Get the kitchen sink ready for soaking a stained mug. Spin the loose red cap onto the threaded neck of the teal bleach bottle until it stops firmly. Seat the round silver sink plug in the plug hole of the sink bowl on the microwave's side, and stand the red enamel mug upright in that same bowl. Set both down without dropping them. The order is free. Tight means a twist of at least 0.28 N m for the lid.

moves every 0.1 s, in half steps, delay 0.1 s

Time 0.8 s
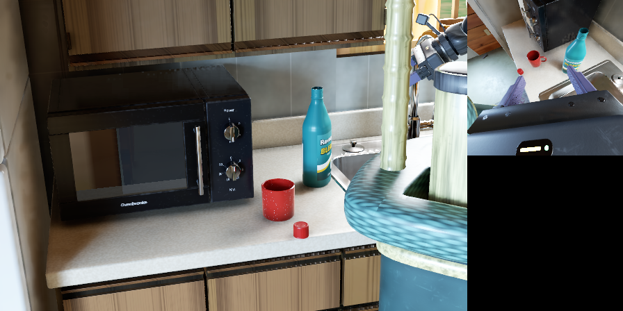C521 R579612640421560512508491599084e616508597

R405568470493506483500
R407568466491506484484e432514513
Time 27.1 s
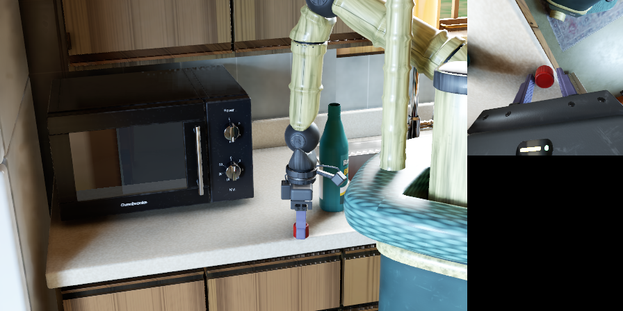C521 R532683606500600500493500400034e545548598

hold
hold
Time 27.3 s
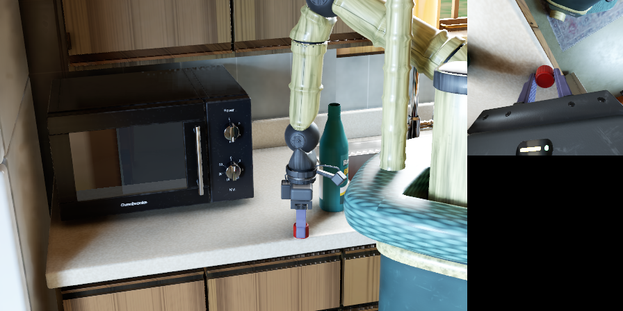C521 R532683606500600500493500400034e545548598

hold
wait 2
R498450508500498500500
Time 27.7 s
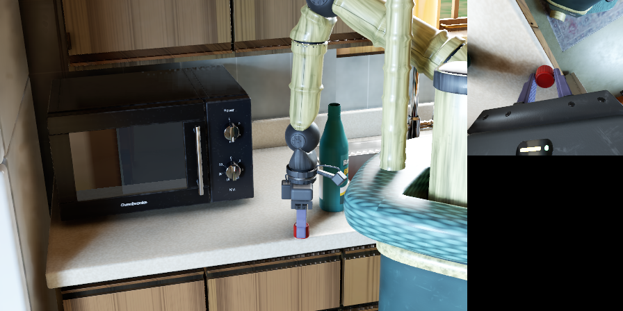C521 R532683606500600500493500400034e545548598

R496398520
R501380532500498500500
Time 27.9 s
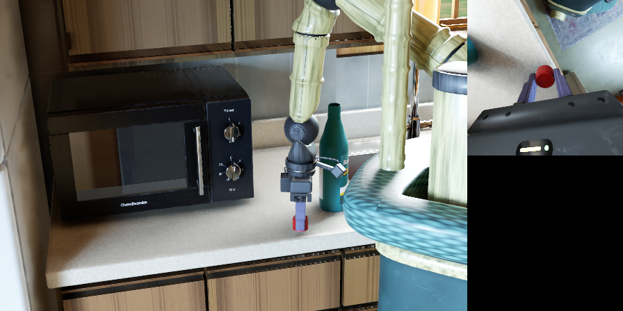C521 R532673608500600500494500400034e551539598

R505384541500492500500
R516390547500466500500
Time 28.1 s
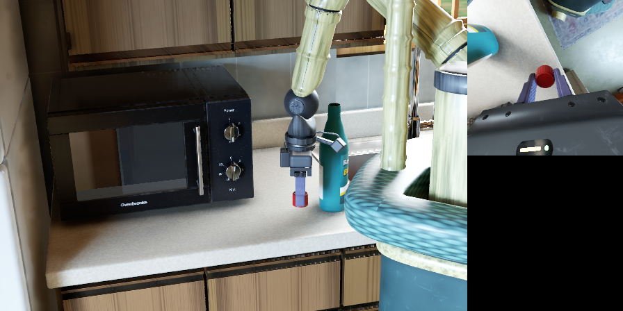C521 R532660612500600500496500400034e560529598

R533394549501436498500
R548400551501420498500e610442511
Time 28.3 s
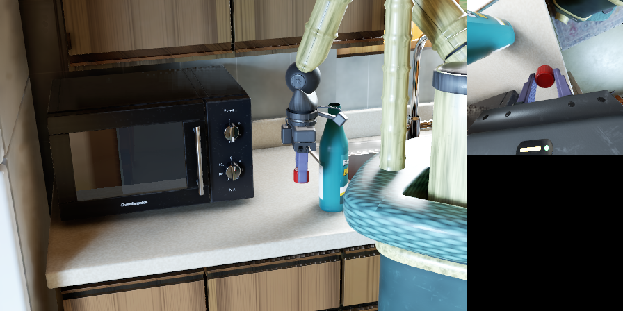C521 R535648618500600500519500402034e572522600

R554402552501412498500
R550406554501408498500
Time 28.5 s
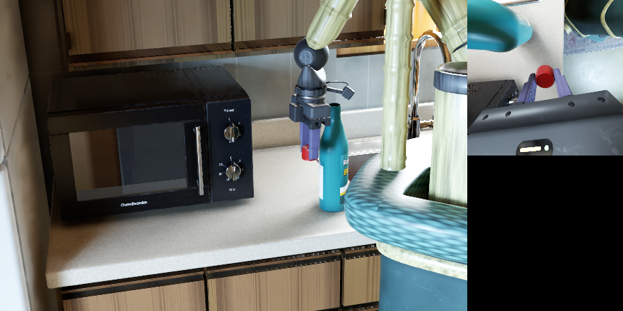C521 R541637623500600500550500413034e584516601

R547410557501410498500
R541420554501420498500
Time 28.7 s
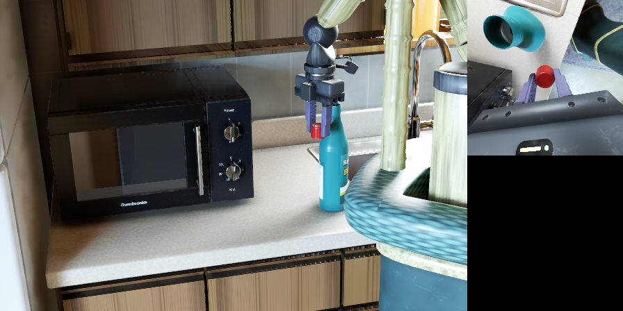C521 R546626630500600500576500436034e595513601

R535430548500434500500
R524450536500452500500
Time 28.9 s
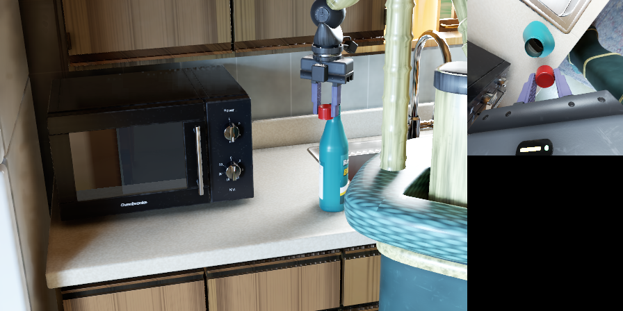C521 R550618635500600500590500457034e602511601

R514470521500470500500
R506488510500486500500
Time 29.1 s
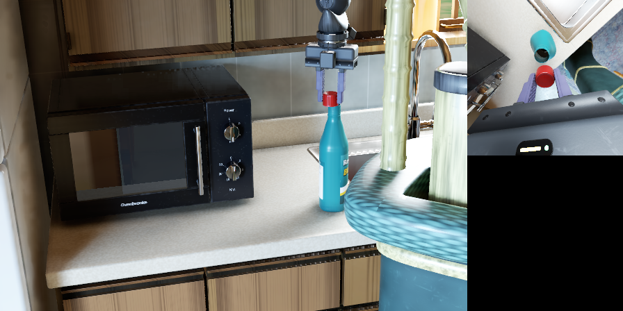C521 R552614638500600500595500468034e605511601

hold
hold
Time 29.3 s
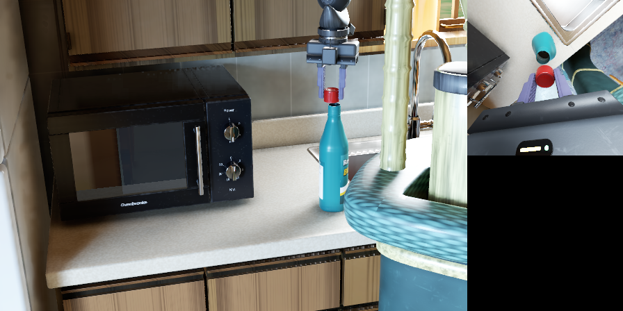C521 R552614638500600500595500470034e605511601

hold
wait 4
R507506520
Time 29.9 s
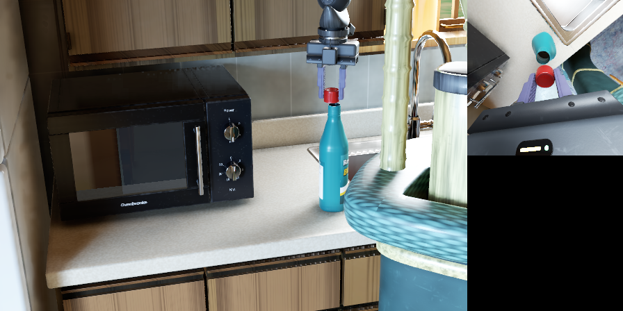C521 R552614638500600500595500470034e605511601

R516510538
R513516534
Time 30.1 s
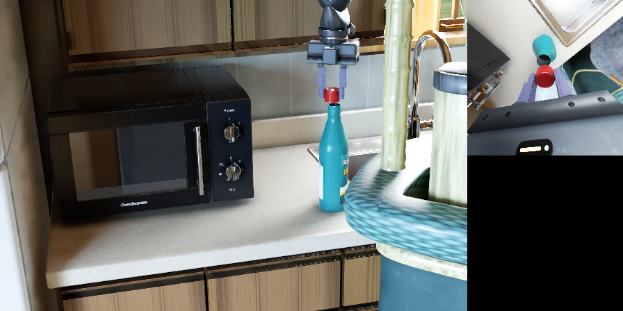C521 R554615642500600499595500470034e606513604

R507516517
R503518504
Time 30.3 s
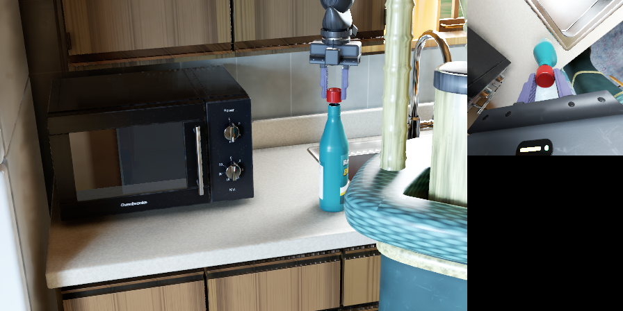C521 R555617644500600499595500470034e606514605

R500518500
R500516500
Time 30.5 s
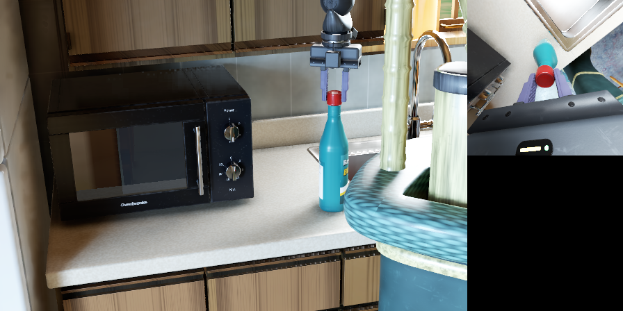C521 R555618644500600500595500470034e606514606

R500512500
hold
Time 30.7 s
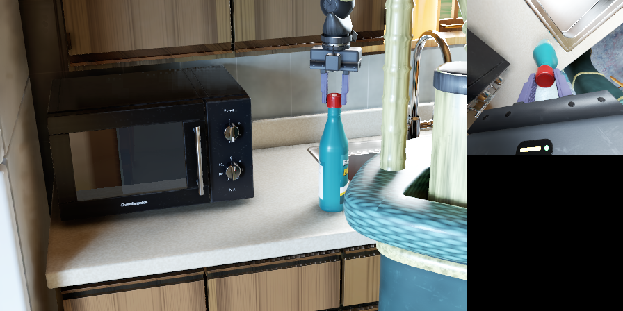C521 R555620644500600499595500470034e606515607

hold
hold
R500510500
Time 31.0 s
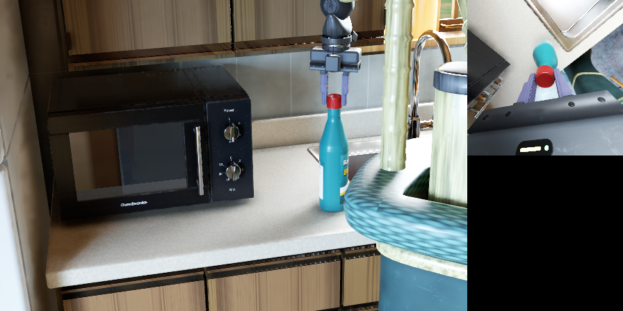C521 R555620644500600500595500470034e606515607

R500520500
R500524500
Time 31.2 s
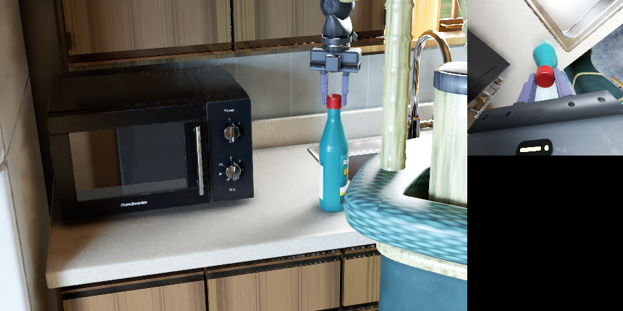C521 R555621644500600500595500470034e605516608

R500520500500506500500
R500512500500544500500
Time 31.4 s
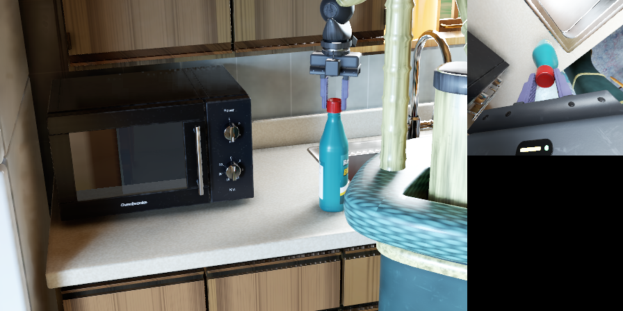C521 R555623644500600499595500470034e605516609

R500508500502582501500
R500508500502600501500
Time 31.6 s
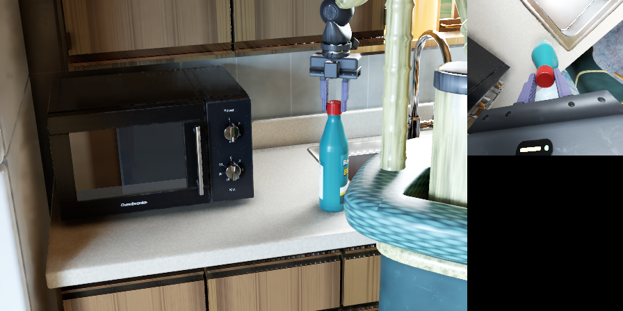C521 R555623644500600499586499450034e602515607

R499508502499604502500
R499508502499604502500
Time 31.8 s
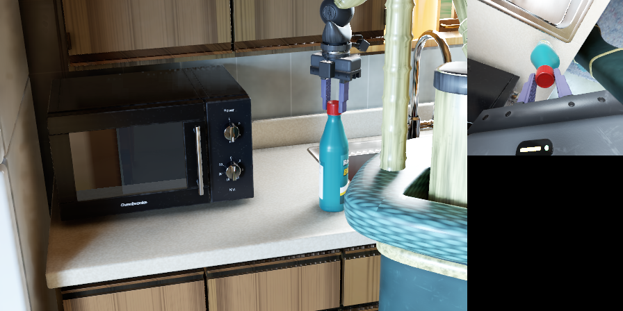C521 R555624644500600499561499421034e599514605

R500508500501604503500
R500508500501604503500
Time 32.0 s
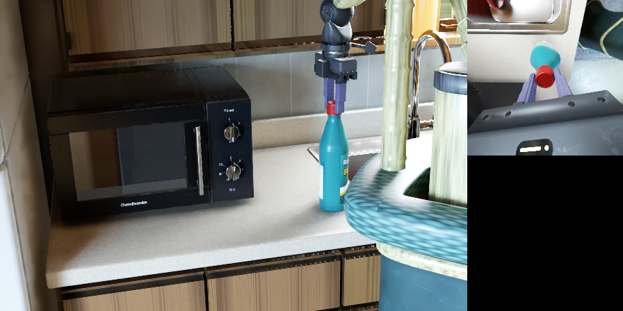C521 R555624644500600499527499404034e596514603

R500510500499604502500
R499512502499606502500e466496479
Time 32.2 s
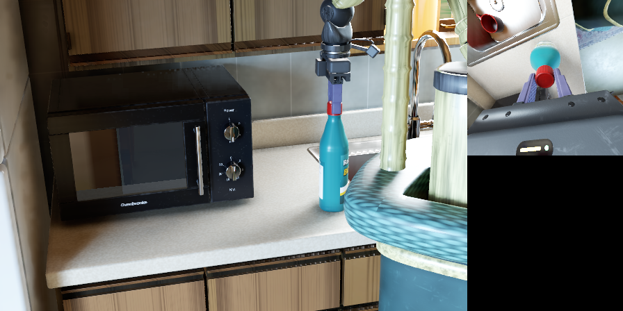C521 R555624644500600500488500401034e594513601

R500514500499606502500
R500514500499604502500
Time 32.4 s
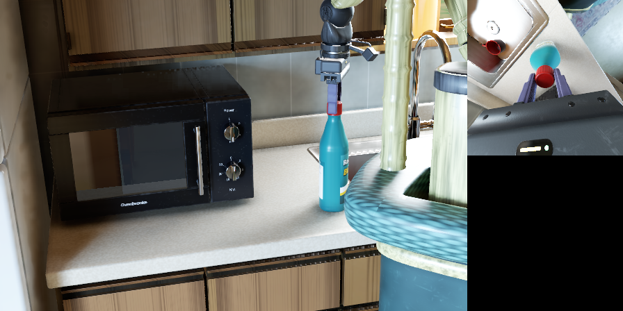C521 R555624644500600500451500413034e590513598

R500516500499604502500
R500518500499604502500
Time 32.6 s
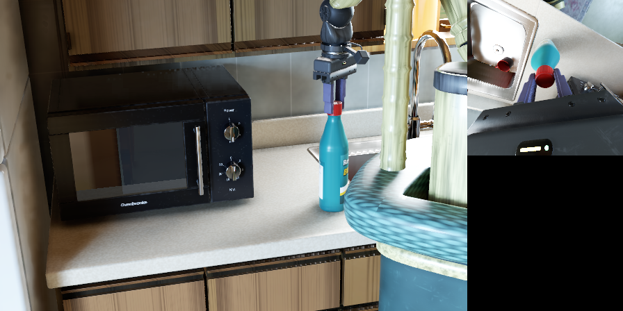C521 R555624644500600500421500438034e587512596

R500518500499604502500
R500520500498604504500
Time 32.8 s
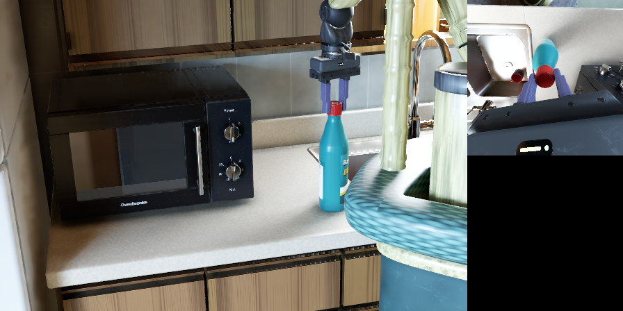C521 R555624644501600500404501473034e584512595

R500522500498604504500
R498522499498604504500
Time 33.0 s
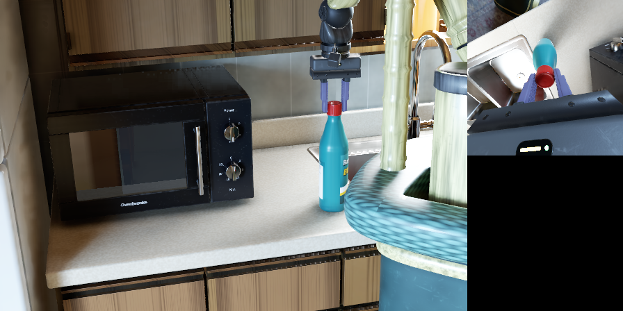C521 R555624644501600500401501512034e581513593

R498524499499604502500
R500524500499606502500
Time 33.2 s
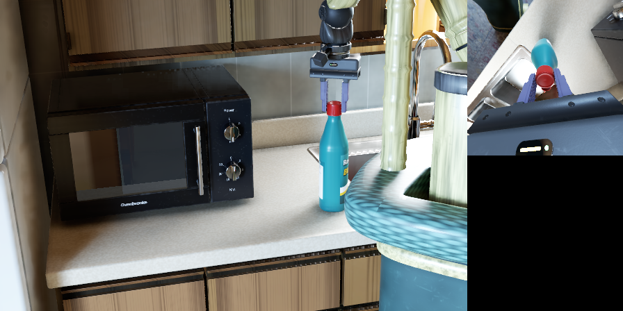C521 R555624644501600500413501549034e578513591

R500524500498604504500
R498524499500604504500
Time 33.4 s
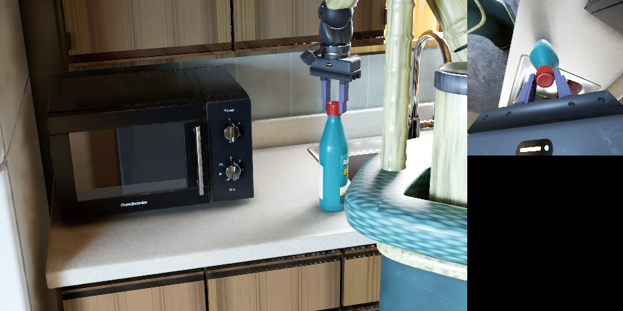C521 R555624644501600500438501578034e575514590

R498524499499606502500e463512485
R500524500499604502500e460516485
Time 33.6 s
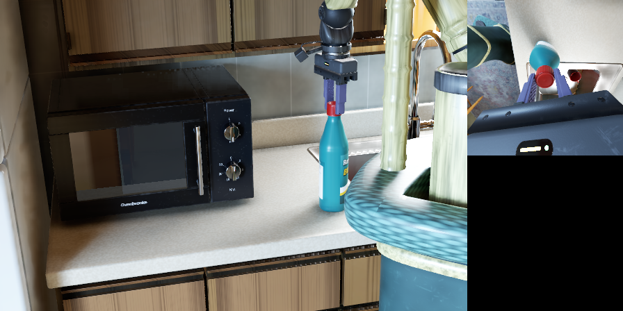C521 R555624644500600500472500596034e572514588

R500524500499596502500e464516487
R500524500499562502500
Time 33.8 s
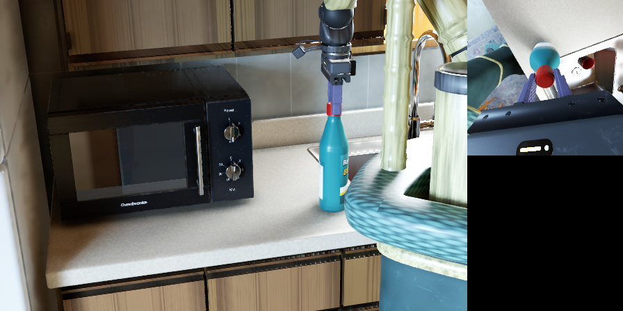C521 R555624644500600500510500600034e568516586

hold
R498524499500506500500
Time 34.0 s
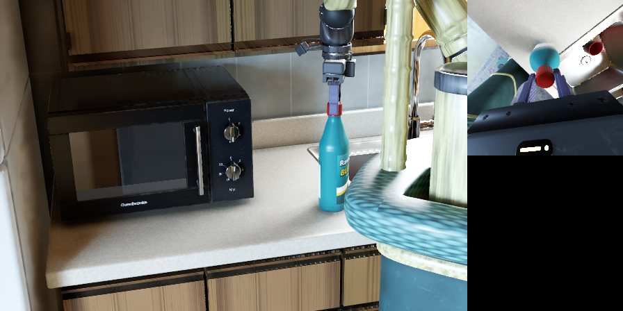C521 R555624645500600500527500596034e567516585

hold
hold
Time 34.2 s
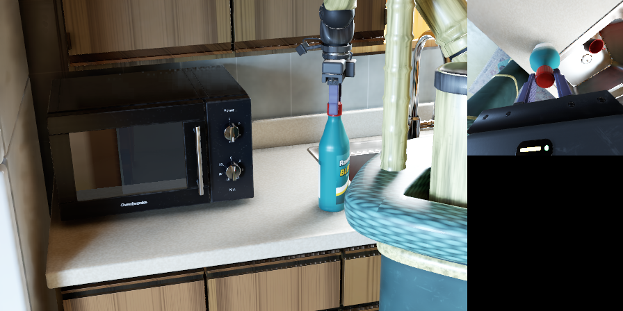C521 R555624645500600500527499596034e567516585

R498524499499502502536
hold
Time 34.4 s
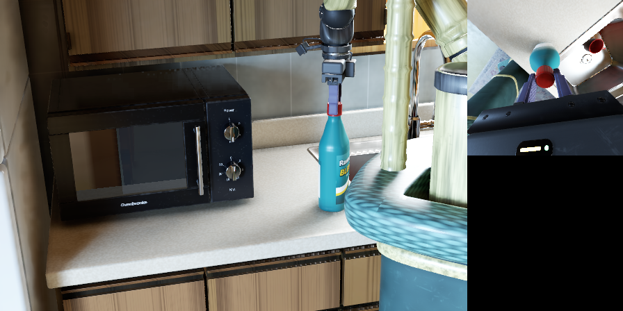C521 R555624645500600500527500596034e567516585

R497520501500502500500
hold
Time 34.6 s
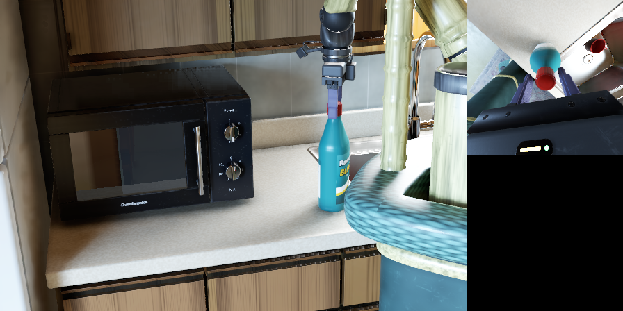C521 R555627645500600500528500596070e567517586

R500492496
R503454495
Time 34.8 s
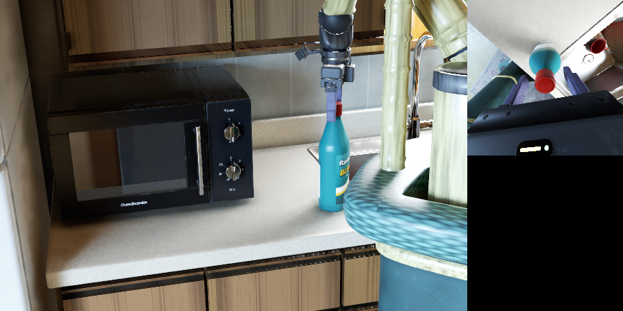C521 R555626644500600500528500596070e567517586

R505416491
R510410469
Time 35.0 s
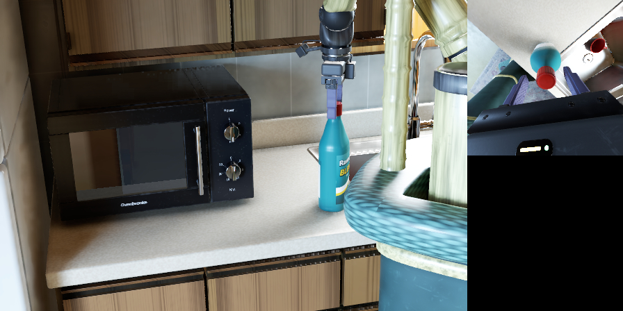C521 R555620644500600500528500596070e570512581

R513426450
R513450446e555460452
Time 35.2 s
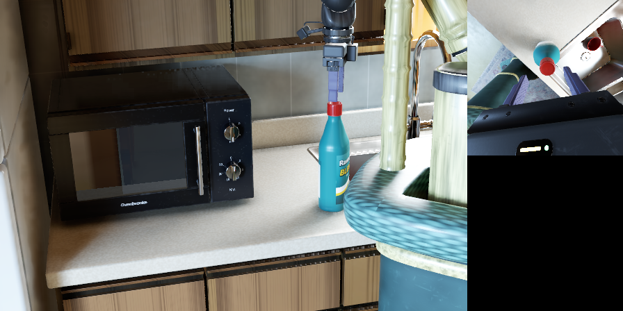C521 R556610640500600500528500596070e576507575

R512470452e558466468
R509484466e544478481
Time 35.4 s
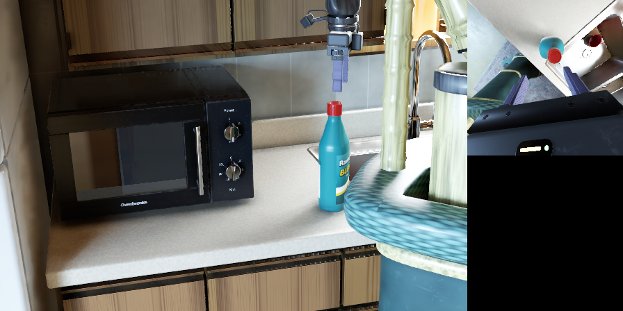C521 R558605634500600500528500596070e582503571

R504492480e526488489
R501498489
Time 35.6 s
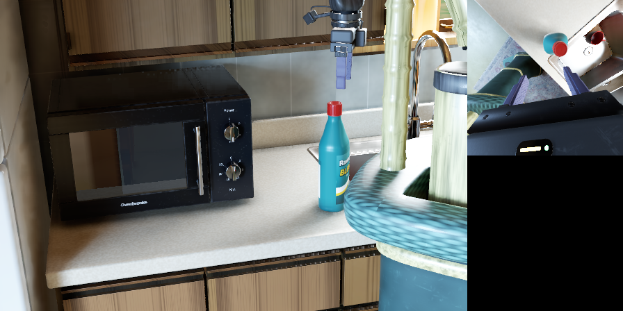C521 R559603631500600500528500596070e585502570

hold
hold
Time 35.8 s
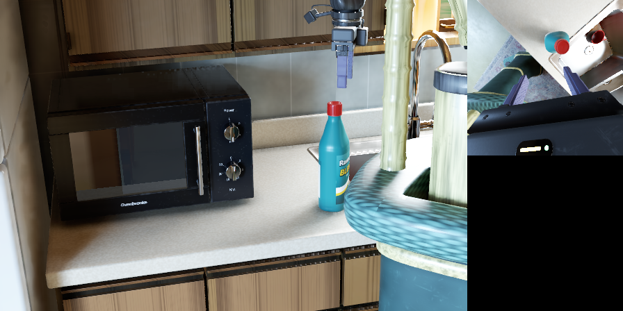C521 R559603630500600500528500596070e586502569

hold
hold
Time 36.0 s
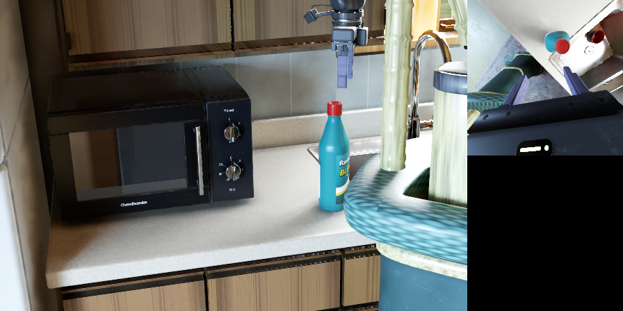C521 R559603630500600500528500596070e586502569

hold
hold
